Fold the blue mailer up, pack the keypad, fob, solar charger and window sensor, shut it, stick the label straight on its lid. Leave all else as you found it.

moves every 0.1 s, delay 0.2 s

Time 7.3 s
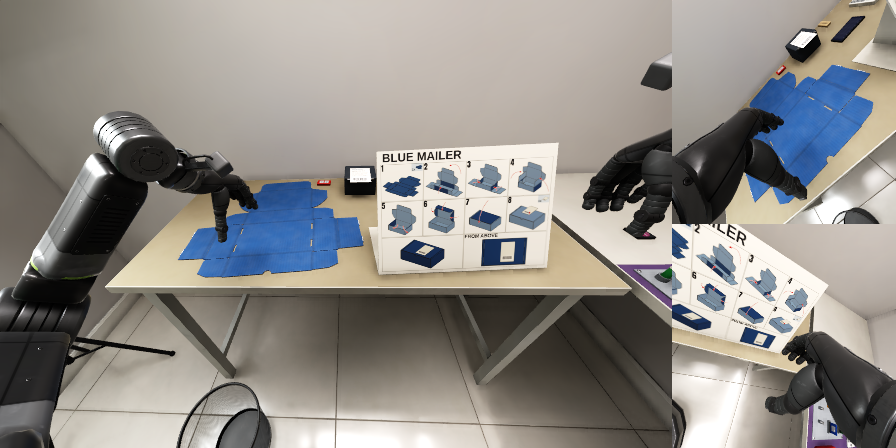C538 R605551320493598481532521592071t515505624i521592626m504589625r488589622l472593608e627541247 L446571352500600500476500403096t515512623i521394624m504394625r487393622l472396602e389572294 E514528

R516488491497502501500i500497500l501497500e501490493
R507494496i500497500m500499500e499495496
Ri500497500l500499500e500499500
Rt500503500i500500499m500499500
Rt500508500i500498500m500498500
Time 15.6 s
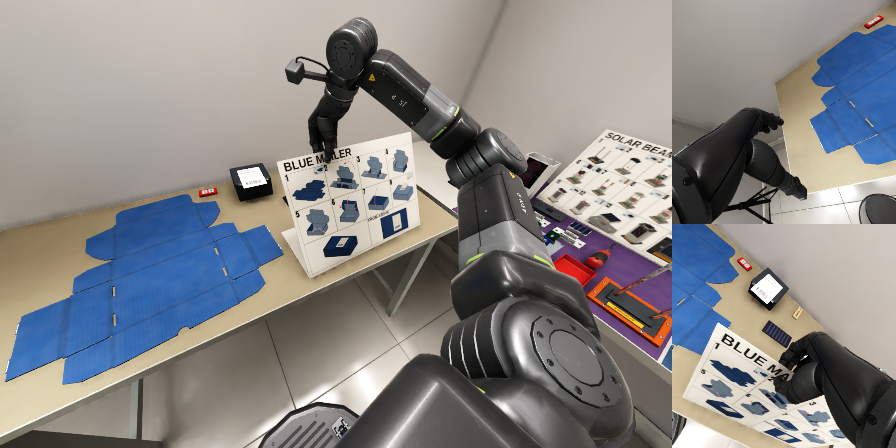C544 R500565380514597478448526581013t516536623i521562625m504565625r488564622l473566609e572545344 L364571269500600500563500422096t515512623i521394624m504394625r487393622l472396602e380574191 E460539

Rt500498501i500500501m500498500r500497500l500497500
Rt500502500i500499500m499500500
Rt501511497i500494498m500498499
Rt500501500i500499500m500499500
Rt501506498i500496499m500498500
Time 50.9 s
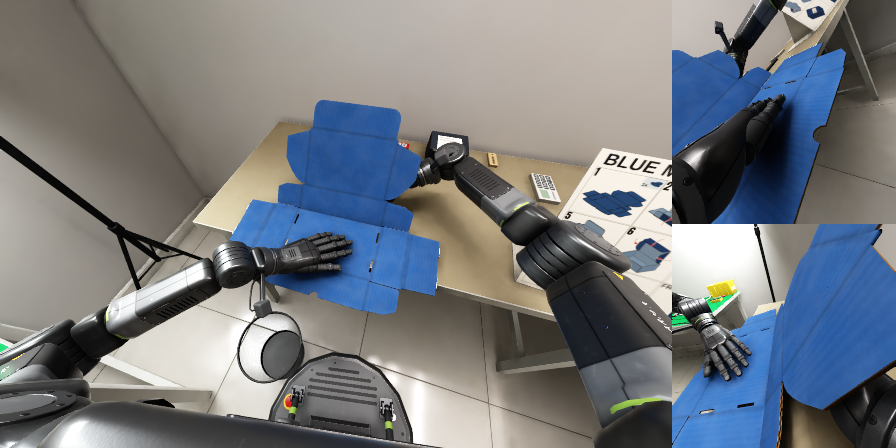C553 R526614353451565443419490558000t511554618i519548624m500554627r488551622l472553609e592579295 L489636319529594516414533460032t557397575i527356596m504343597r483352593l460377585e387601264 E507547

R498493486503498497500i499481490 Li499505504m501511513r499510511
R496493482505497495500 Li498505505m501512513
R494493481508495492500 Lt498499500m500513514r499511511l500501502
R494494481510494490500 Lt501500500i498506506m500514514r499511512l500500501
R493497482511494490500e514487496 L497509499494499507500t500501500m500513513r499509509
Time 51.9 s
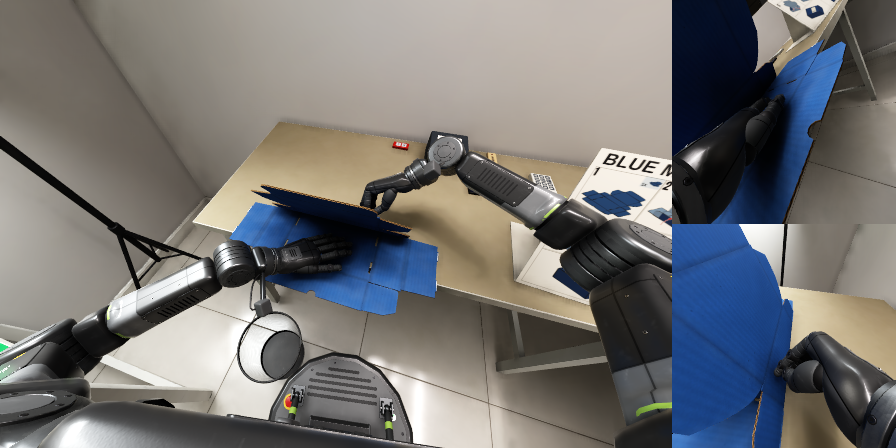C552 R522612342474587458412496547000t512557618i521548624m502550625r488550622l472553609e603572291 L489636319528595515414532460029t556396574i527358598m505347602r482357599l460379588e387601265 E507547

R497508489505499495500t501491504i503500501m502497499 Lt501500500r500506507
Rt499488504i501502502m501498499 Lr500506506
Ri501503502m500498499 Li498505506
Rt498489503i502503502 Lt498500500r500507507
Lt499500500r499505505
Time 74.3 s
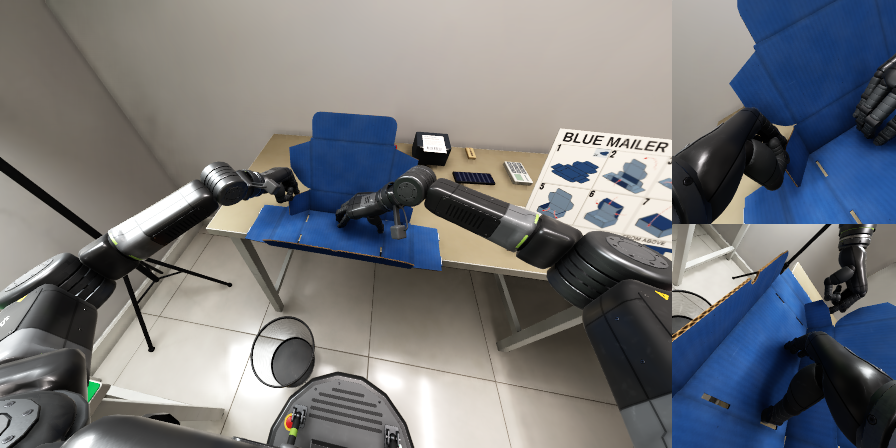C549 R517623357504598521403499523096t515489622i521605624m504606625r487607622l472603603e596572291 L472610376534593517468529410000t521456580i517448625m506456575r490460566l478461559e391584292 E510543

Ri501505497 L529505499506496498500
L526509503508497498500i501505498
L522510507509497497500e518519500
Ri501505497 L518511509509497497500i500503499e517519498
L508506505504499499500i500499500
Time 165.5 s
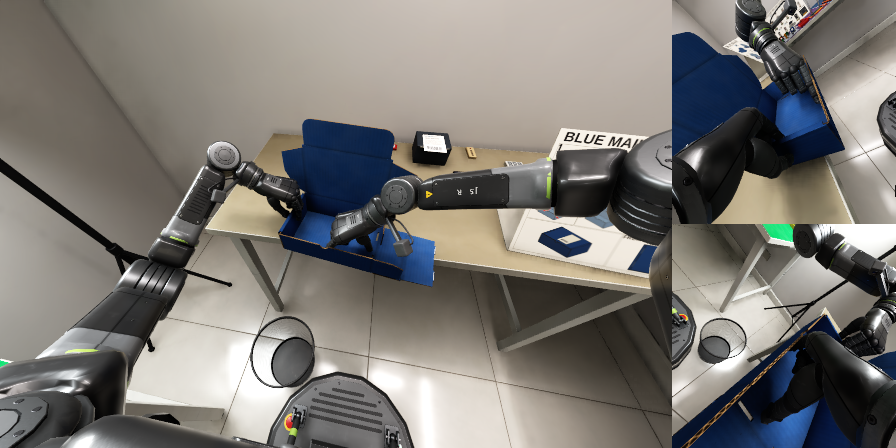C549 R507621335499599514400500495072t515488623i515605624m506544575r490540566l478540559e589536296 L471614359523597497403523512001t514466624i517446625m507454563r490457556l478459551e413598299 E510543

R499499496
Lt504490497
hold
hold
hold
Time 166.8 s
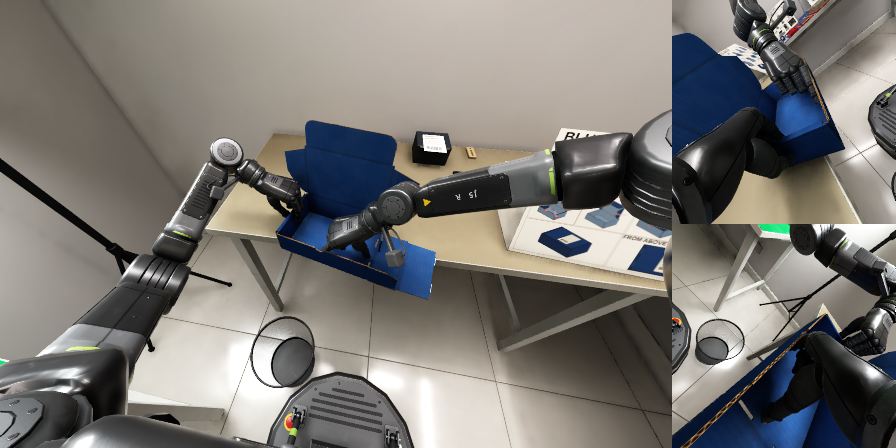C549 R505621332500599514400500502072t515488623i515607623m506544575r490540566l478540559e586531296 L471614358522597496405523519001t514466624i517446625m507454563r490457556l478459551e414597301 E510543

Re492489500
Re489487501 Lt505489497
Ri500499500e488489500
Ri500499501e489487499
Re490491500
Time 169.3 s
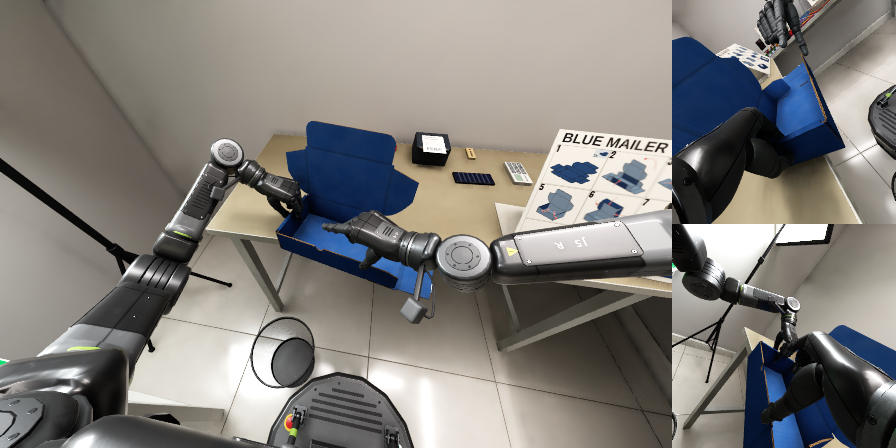C549 R505597322452580536436440549072t515488623i515605624m506544575r490540566l478540559e614541280 L471614359522597496405523519000t515465624i517446625m507454563r490457556l478459551e414597301 E510543

R500522506502500503500e500529497
R501517508500498501500
R503510509500496500500
R506503509500495500500
R507499509500494501500
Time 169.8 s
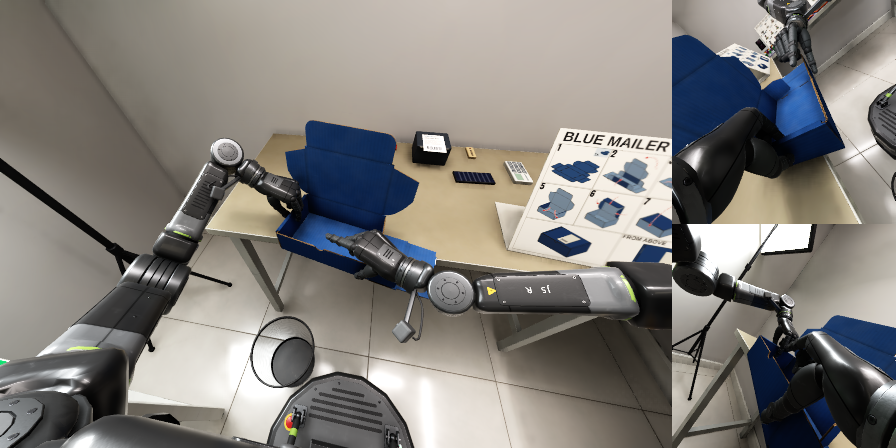C549 R505609323445572542445431547072t515488623i515605624m506544575r490540566l478540559e617563276 L471614359522597495405523519000t515465624i517446625m507454563r490457556l478459551e414597301 E510543

R508498509500494501500
R507498508500493500500
R506499508500493500500
R506499509500494500500
R508499509501495500500e493547478
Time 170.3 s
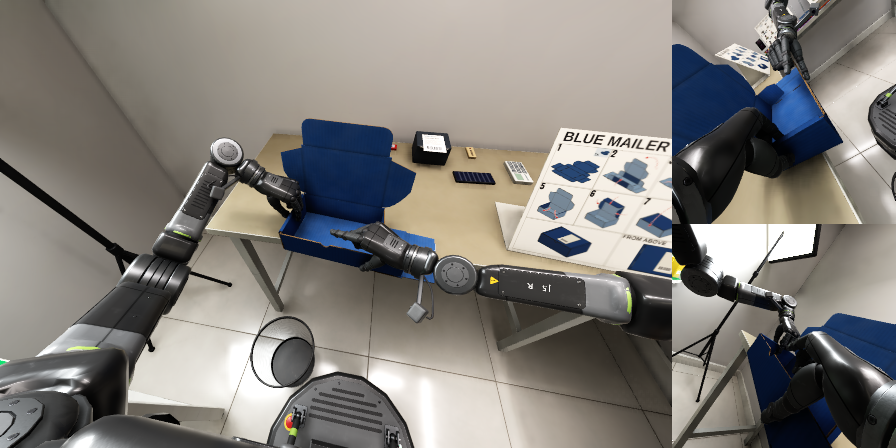C549 R508609328440572536440430540072t515488623i515605624m506544575r490540566l478540559e620571271 L471614359522597496405523519001t516465624i517445625m507454563r490457556l478459551e414597301 E510543

R511499500501497500500e497537476
R513499488500499500500
R509497487
R504497493
hold
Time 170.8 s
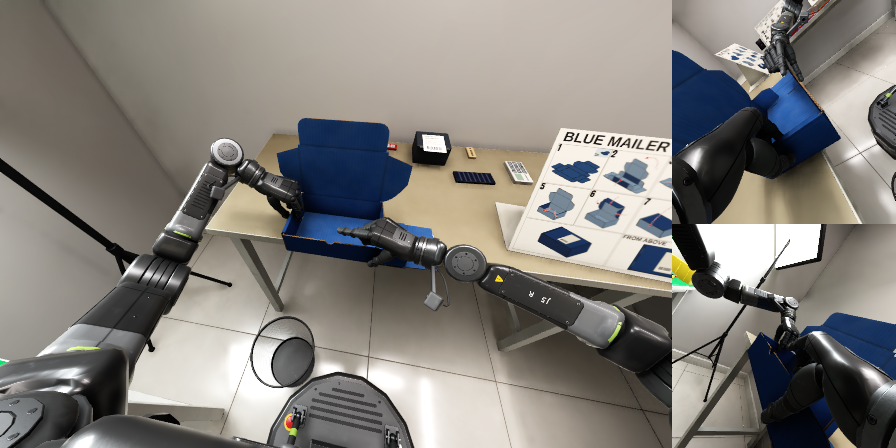C549 R513610330438572531437431536072t515488623i515605624m506544575r490540566l478540559e620587259 L471614359522597495405523519001t516465624i517445625m507454563r490457556l478459551e414597301 E510543

hold
hold
hold
hold
hold
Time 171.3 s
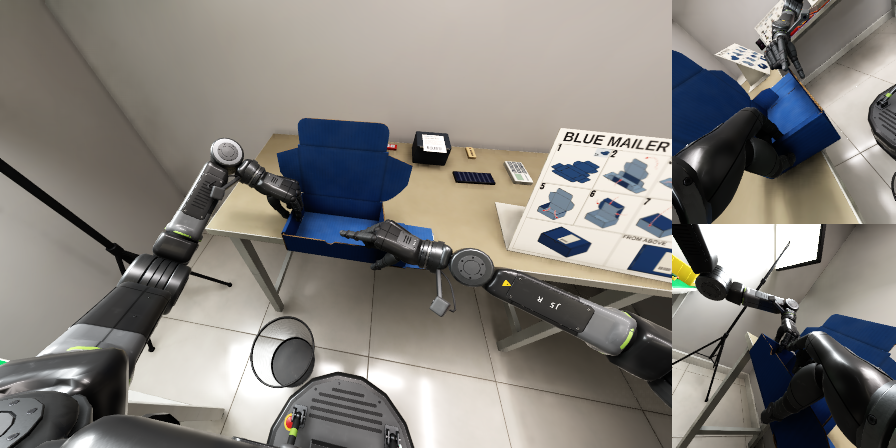C549 R514609328438572531437431535072t515488623i515605624m506544575r490540566l478540559e621587258 L471614359522597495405523519001t516465624i517445625m507454563r490457556l478459551e414597301 E510543

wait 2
R501499498 Lt501491497
R503499497 Lt501494498i501506498
R504499497 Lt500498499i500502499
R504499497 Lt501500500i500499500
R503499496 Lt501501500i500499500
R503499496
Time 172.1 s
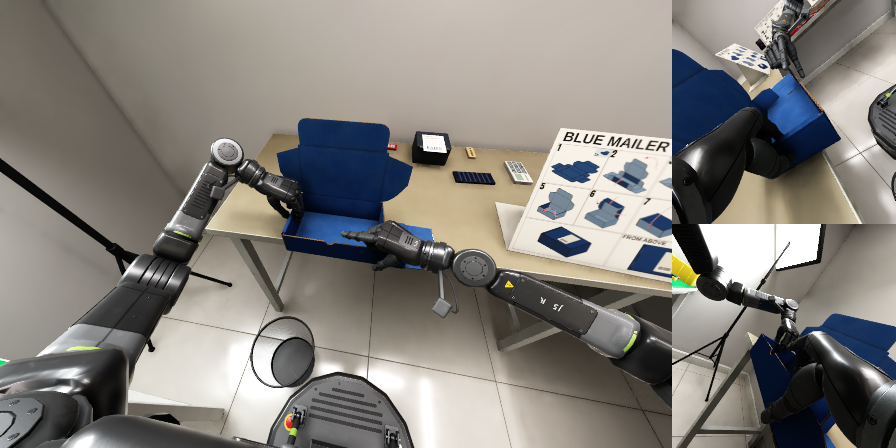C549 R515609327438572531437431535072t515488623i515605624m506544575r490540566l478540559e621587257 L471614359522597495405523519001t516466624i516445625m507454563r490457556l478459551e414597301 E510543

R503499496 Lt500501500i500499500
R504499497 L500497499t500502500i500498500
R504499497 L499491499t499508500i499490500m500500502r500501502l500501502
R504499496 L499483499t499502500i499496500m500499504l501502503
R503499496 L499474499t499506500i499492500m500501505r500502506l501502505
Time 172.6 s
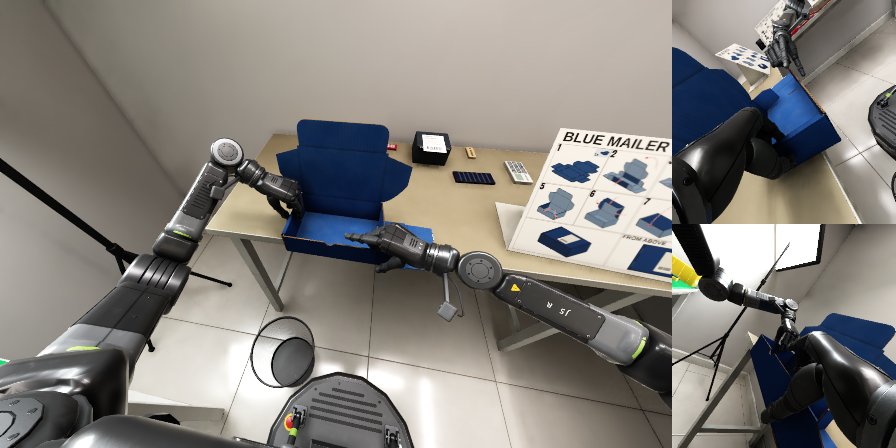C549 R517609326438572531437431535072t515488623i515605624m506544575r490540566l478540559e622588254 L471614359522597495405523519005t516468624i516443625m507454563r490457556l478459551e414597301 E510543

R503499497 L499470498501500501500t499502500i499497500m499502507r500501504
R503499497500499500500 L504475499503499503500t499507500i499491500m499501504r500503504
R504499496 L510483499504498505500t500502500i500497500m500499503r500502503l500500502
R504499496 L515490499506497506500t500506500i500493500m500500502r500501503
R504498497 L518495500507497507500t500502500i500498500m500500502l500500502
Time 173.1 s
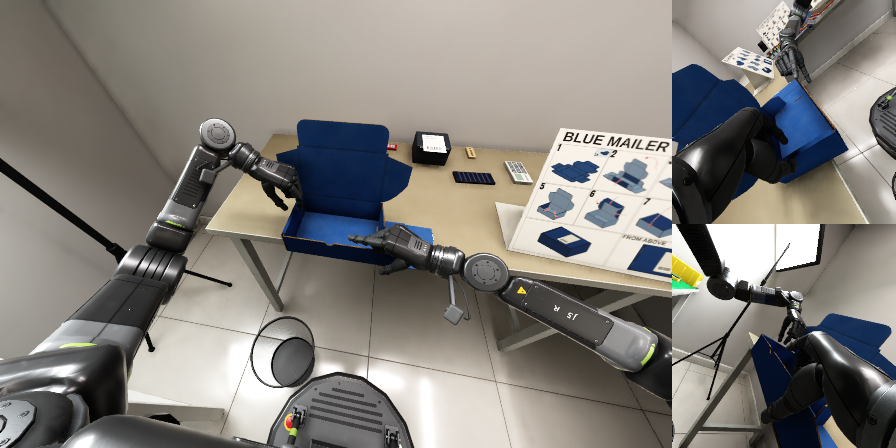C549 R519609324438572531437431535072t515488623i515605624m506544575r490540566l478540559e623588252 L471602359520598498404520519016t515475624i515433625m506456570r490459562l479461556e414593304 E510543

R503499497 L519503500507497507500t500508500i500493500r500500502
R503499497 L520510501506498507500t500503500i500498500m500500502r500499502l501500502
R503499496 L520518501505499506500t500507500i500493500
R503499496 L519523501504500505500t500502500i500498500m500501502
R503499497 L514526501503500503500t500507500i500493500
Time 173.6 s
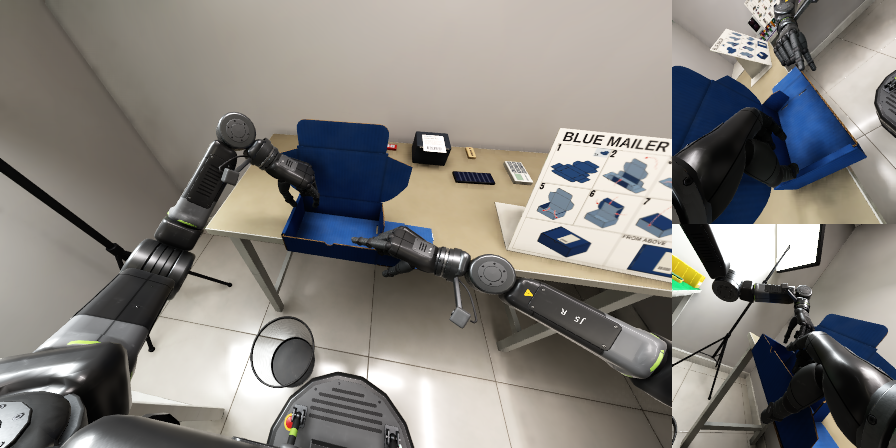C549 R521609323438572531437431535072t515488623i515605624m506544575r490540566l478540559e624589250 L479601360509599509402507516027t515482624i515425625m506456572r490461565l478461559e417592306 E510543

R503499497 L508525501i500494500
R503499496 L504526500i500495500
R503499496 L502525499
R503499497 L501520499
R503499497 L500515500
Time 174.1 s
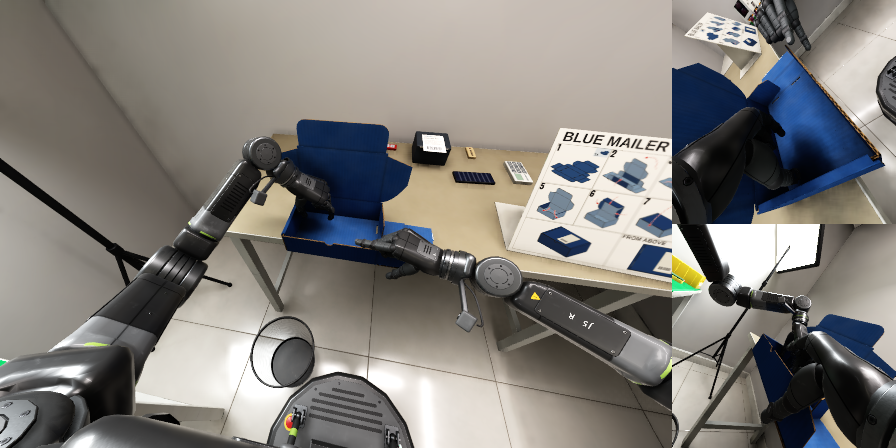C549 R523609321438572531437431535072t515488623i515605624m506544575r490540566l478540559e625589247 L487616361502599514401500516038t515490624i515417625m506457575r490460566l479461560e421597304 E510543

R503499497 L499512500
R503499497 L499512499
hold
L498512500499500501500
Lt501498500
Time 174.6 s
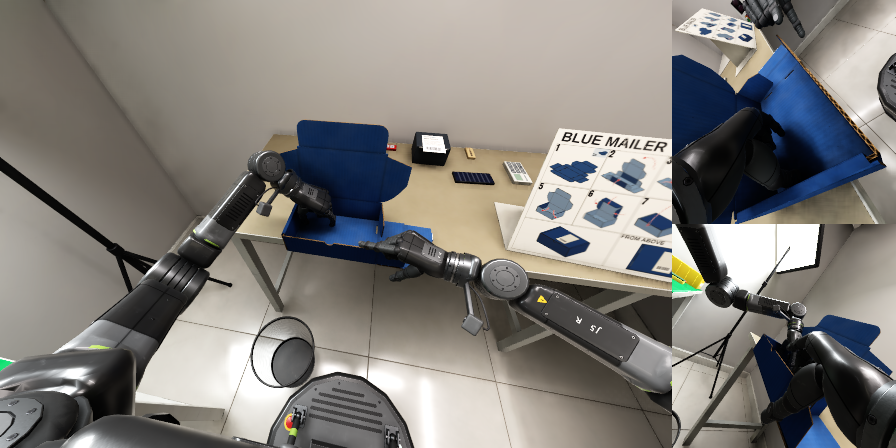C549 R524609320438572531437431535072t515488623i515605624m506544575r490540566l478540559e626589246 L487622361503599515401500515039t515491624i515417625m506457575r490460566l479461560e421600303 E510543

hold
L498512500i501499501
Li501499501
Lt502498501
R499500503
Lt502497501
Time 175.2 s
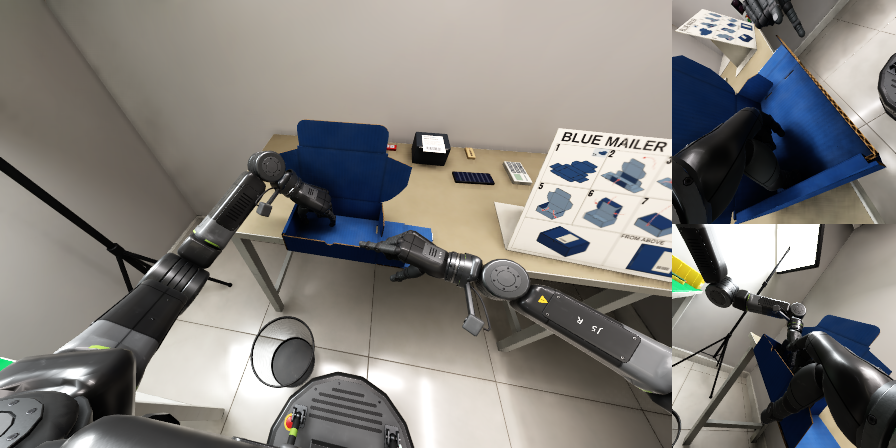C549 R525609320438572531437431535072t515488623i515605624m506544575r490540566l478540559e626589246 L488622362503599515401501516040t514491624i515417625m506457575r490460566l479461560e421600304 E510543

Li501498500
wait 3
Lt502497500
hold
R500500502
R506501514 Lt503497500
R513503530 Li502498501
R512503539
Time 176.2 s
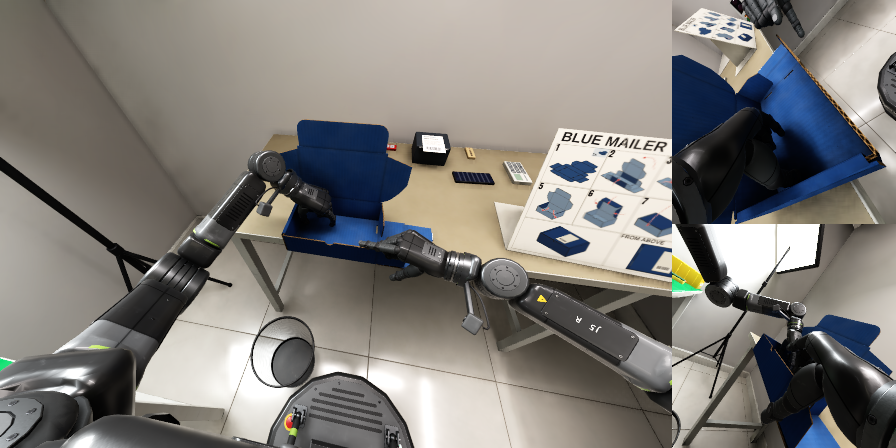C549 R525609321438572531437431535072t515488623i515605624m506544575r490540566l478540559e626589246 L487622362502599515401500515039t515491624i515416625m506457575r490460566l479461560e421600304 E510543

R506500540
R498498535
R490498529 L499513499i501498500
R484498523
R479498519t498501500
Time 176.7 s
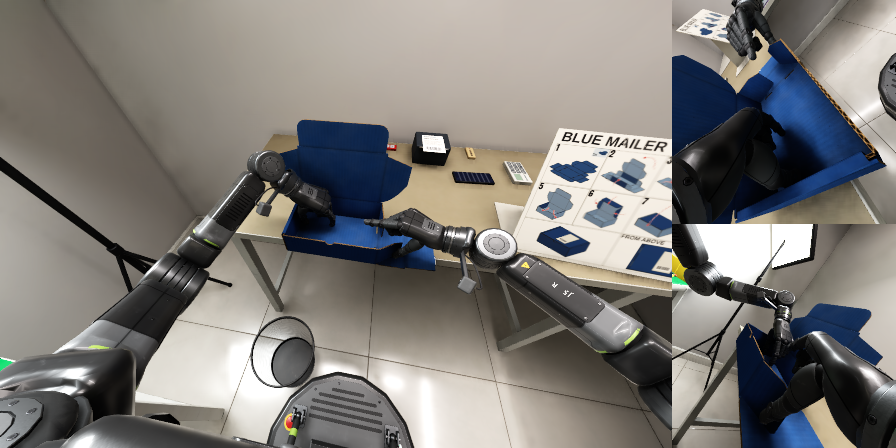C549 R528610339437572530437431535072t517487623i515605624m506544575r490540566l478540559e619593255 L487622362503599515401501515039t515490624i516416626m506457575r490460566l479461560e421600303 E510543

R476499514
R473500509t498502501
R472500502e488502513 Li500498501
R473500496t499503501e491500510
R476501490e496497508 Lt502497501
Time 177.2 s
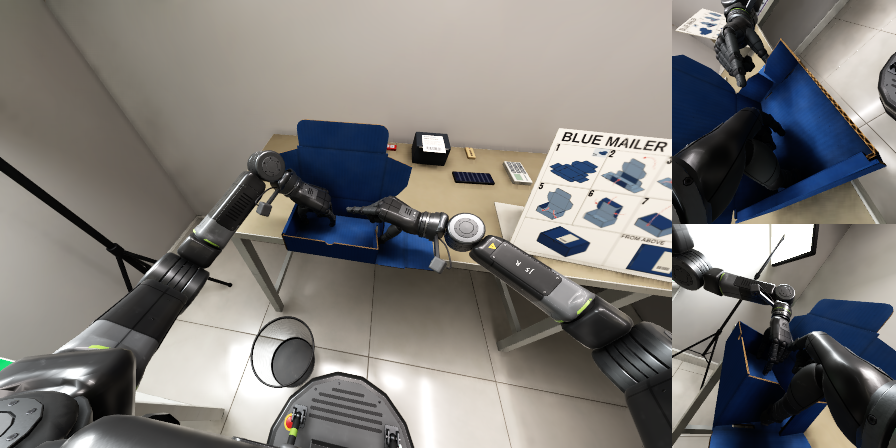C549 R517609347438572530437431535073t515486622i515605624m506544575r490540566l478540559e612593267 L487622362503599515401500515039t515491624i516416625m506457575r490460566l479461560e421600303 E510543

R479501487e500494506 Li500498500
R484501487t501502500e501493504 Lt501496501i500500499
R490500490t502502500e502493502 Lt501491499i501506499m500500498r500500498l500500499
R503500501e501502498 Lt501484498i501513499m500500497r500500497l500500497
R518500515t502499500e499509494 Li501514499m500500497l501500497
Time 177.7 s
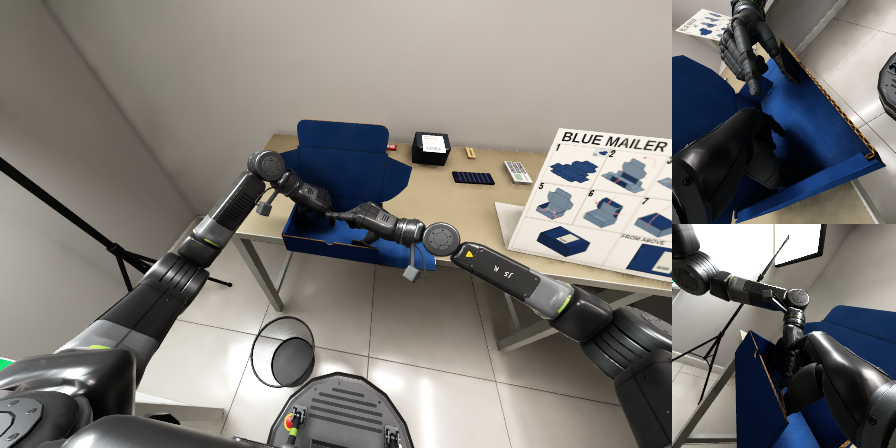C549 R506610343438572531437431535071t513488623i515605624m506544575r490540566l478540559e610591271 L487622362503599515401501516039t515490625i515416626m506457575r490460566l479461560e421600303 E510543

R528500518 Lt501489500i501511500m500500497r500500497
R533498512t501499500 Lt502495500i501507500m500500497r500500497l501499497
R535499504t501499500 Lt502500500i501503500m500500497
R535500499t500499500 Lt502501500i501501500m500500497r500500497l500500498
R524500497 Lt502502501i501500501r500499498l500499499
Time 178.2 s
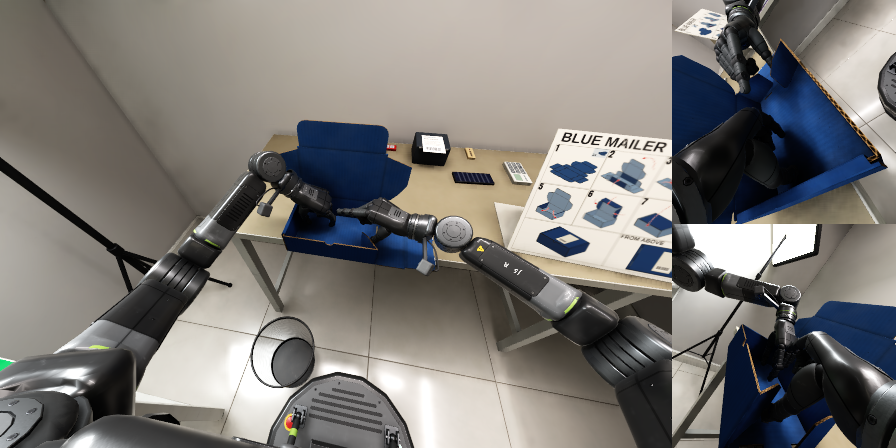C549 R515610347438572531437431535070t515489623i515605624m506544575r490540566l478540559e611594267 L488623362503599515401500515032t514485624i515419625m506456570r490460562l479461556e421600303 E510543

R510500499 Lt501502501r500499500
Lt501503501i500499501m500500502r500499502l500500501
Ll500501502
Li500498500m500500503r500500502l500501503
Li501498500m500500502r500501502
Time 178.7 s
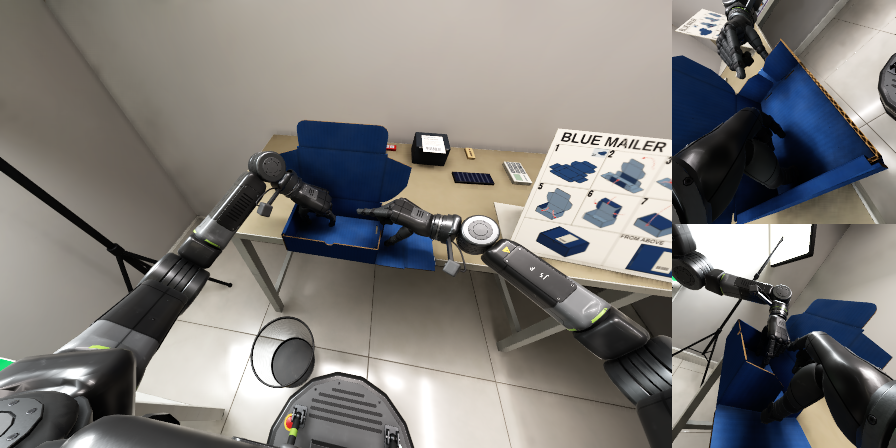C549 R525610346438572531437431535072t515488623i515605624m506544575r490540566l478540559e614594262 L488623362503599515401501516032t514485624i515420625m506456568r490459560l479459554e421600304 E510543

Lm500500502
hold
Lt501504500m500500501r500500501l500500501
Lm500500501
hold
hold
hold
Lr500500501
Lm500500501
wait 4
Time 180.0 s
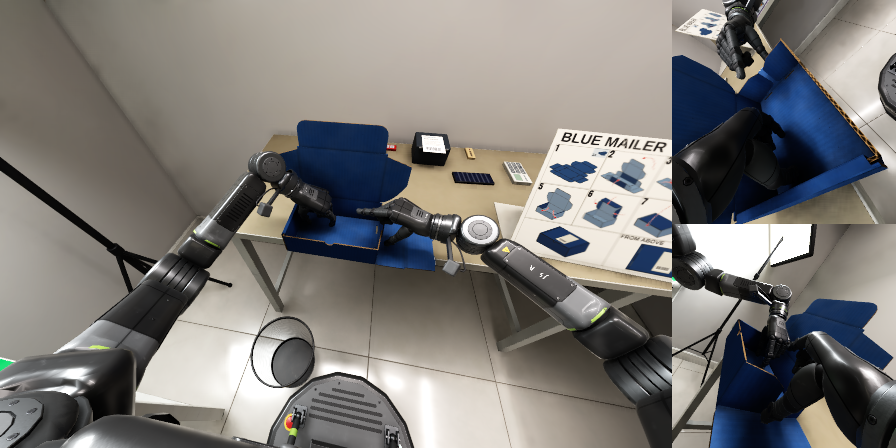C549 R525610346438572531437431535071t515488623i515605624m506544575r490540566l478540559e614594262 L488623362503599515401500515032t514485624i515419625m506457573r490460565l478460558e421600303 E510543

Lt501504501
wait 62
R515499486501506504500t500501500
R531498471502511509500t500502501i500499501
R538499464503514510500
R533501466503514509500t499500500
R523507470504515507500i500501500
R514514472506517505500t500501500i500499500
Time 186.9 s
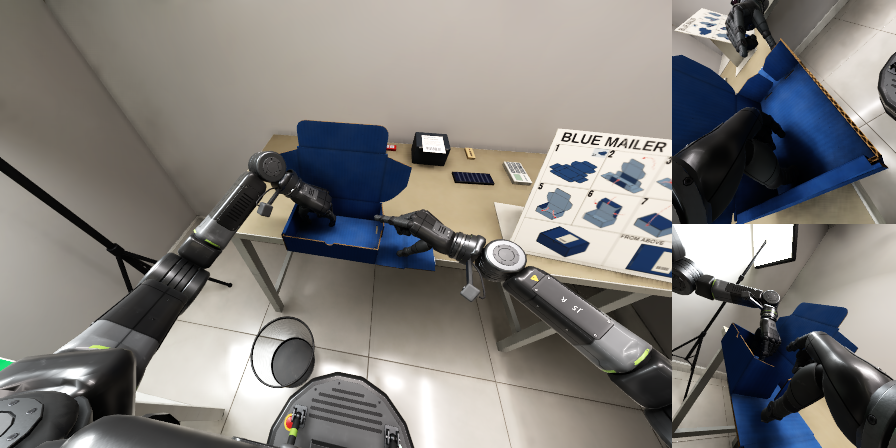C549 R535609336436565541449424541069t515489623i515604624m506544575r490540566l478540559e621597244 L488623362503599515401500515032t514485624i515420625m506457573r490460565l478460558e421600304 E510543

R510517474506518504500t500499500i500501500
R509519475506518503500t500501500i500499500
R507521477505518502500t500499500i500501500
R505524477504519502500t500501500i500499500
R504525478504519501500t500498500i500502500
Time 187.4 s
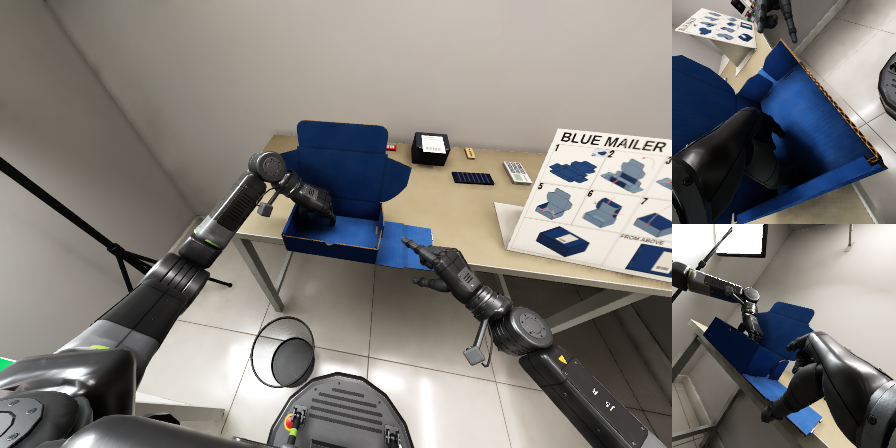C549 R545615322446553566470416545070t515489623i515605624m506544575r490540566l478540559e611611211 L488623362503599515401500515032t514485624i515420625m506457573r490460565l478460558e421600304 E510543

R504526480504519501500
R503531487506518501500
R502538495508517500500e403509488
R500542501509515500500e420506508
R500541506510514500500e443506519
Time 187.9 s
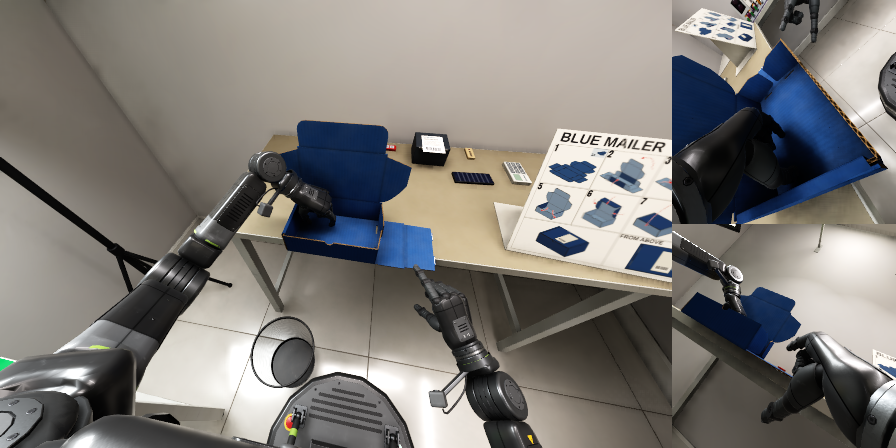C549 R549629311471545585488411544071t515488623i515605624m506544575r490540566l478540559e568623185 L488623362503599515401500515032t513485624i514420625m506457573r490460565l478460558e421600304 E510543

R502526515507510500500e475508522
R504509522e504509520
R506495521498498499500e526507510
R507487514495494499500e540504501
R508480506492490499500
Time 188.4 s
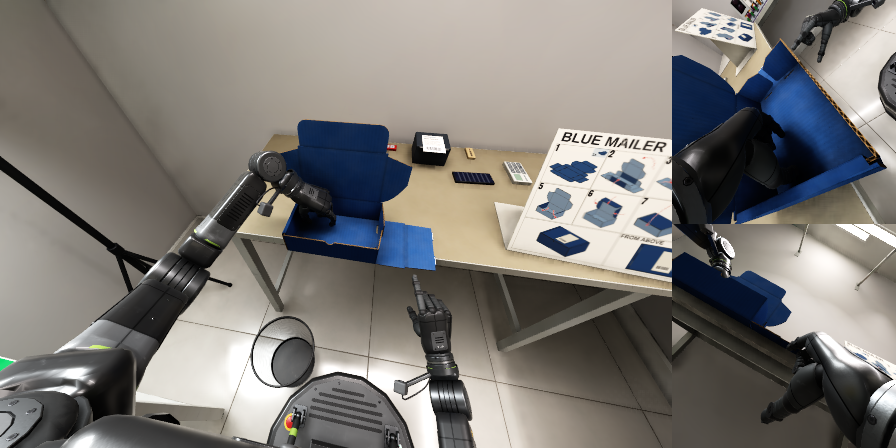C549 R551644316490533594496405532072t515488623i515605624m506544575r490540566l478540559e545627193 L488623362503599515401500515032t513485624i514419625m506457573r490460565l478460558e421600304 E510543

R508474502490487498500
R506469504491485497500
R503468508492484497500t500503501i499498501
R500469511493483496500t500500501i499501499
R499471512493483495500t500502501i499500500
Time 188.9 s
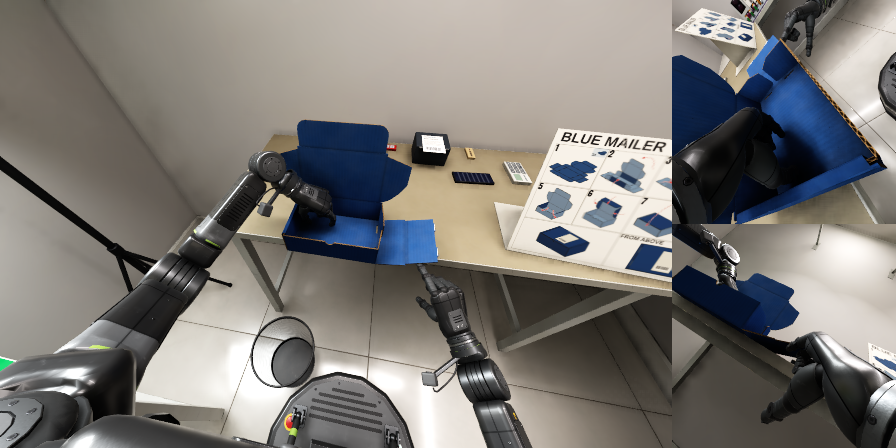C549 R554634319476544586487410542071t515488623i516604624m506544575r490540566l478540559e578625193 L488623362503599515401500515032t513485624i514419625m506457573r490460565l478460558e421600304 E510543

R497473513493483494500t500499500i500504499
R495473514494483494500t500502500i500502499
R493476514495485494500i501502499
R491478515495486494500t500503501i501501500e532457545
R489479516495486493500e522461544
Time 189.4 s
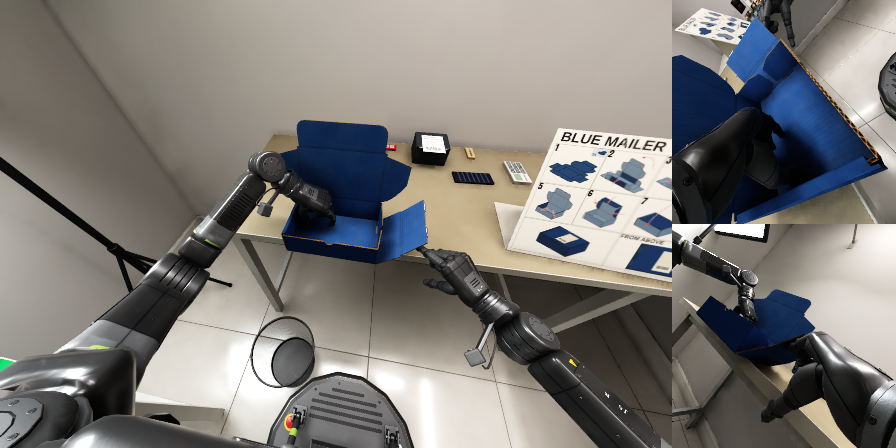C549 R552618325454559567463419546069t515489623i514602625m506544575r490540566l478540559e619603215 L488623362503599515401500515032t514485624i514420625m506457573r490460565l478460558e421600304 E510543

R488480517496487493500
R486481517496488493500t500502500i500497501
R479483519495489493500t500504501i500496501m500500499e502473545
R472485520495490491500t500517503i500483503m500500497r500500498l501500499e495479547
R470488520495490490500t501528502i501473502r500500497l501500497
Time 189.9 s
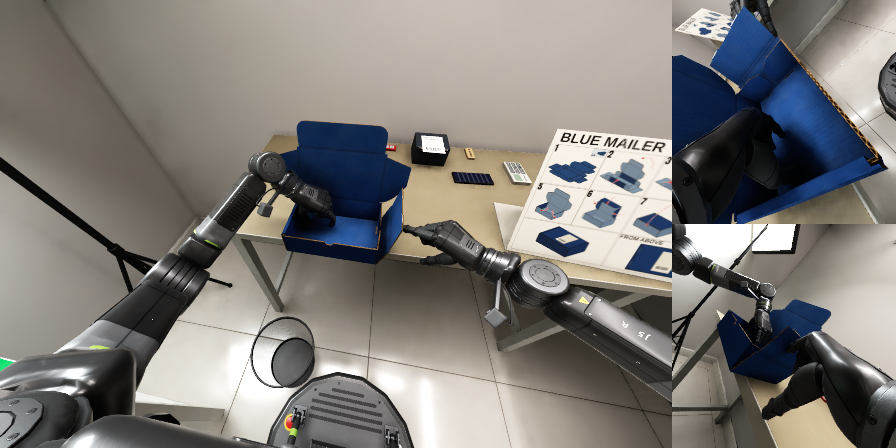C549 R546608332448570549443429541064t515493624i515600625m506544575r490540566l478540559e630583238 L488623362503599515401500515032t514485624i514420625m506457573r490460565l478460558e421600304 E510543

R473492519495490490500t502541499i503461498m500500497r500500497
R477496516494491489500t501525498i502477498m500500497r500500497l501500497
R481500512494491489500t499490497i499512497m500500502r500500502l500500502
R484501510495492489500t498498498i498507499m500500504r500501503l500499504
R485505509495493489500t499495499i497516501m500500502
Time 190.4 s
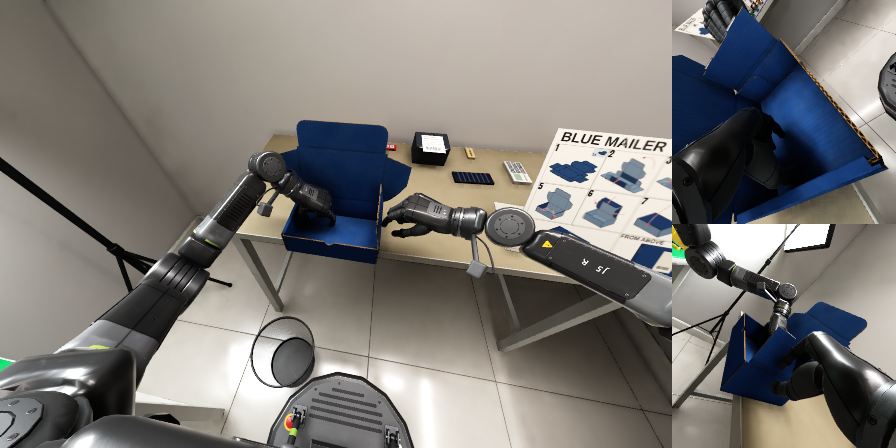C549 R532603341454583532424444535005t516531626i517558626m506544571r490540562l479540556e625571262 L488623362503599515401500515032t514485624i515420625m506457573r490460565l478460558e421600303 E510543

R487505508496495491500t500497500i496522502m500500502r500500502
Rt500488500i496532501m500500501
R496503502499500499500t500484500i497536499
Rt500485499i499531496
Rt500490500i501521497
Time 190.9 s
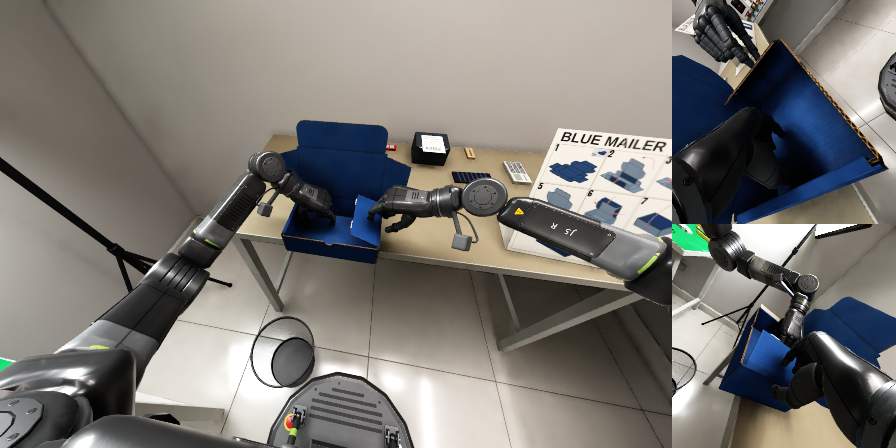C549 R527604344465591521413460530026t515519625i514576624m506543574r490540566l479539560e619565274 L488623362503599515401500515032t514485624i515420625m506457573r490460565l478460558e421600303 E510543

Rt500499500i501505499
R497503503498499496500t500501500i502496501
R493507506496497492500t500501500i502495502
R491510508495495490500t500501500i501487504
R491511509494494490500t501507500i501480504m500500499r500500499l500501499
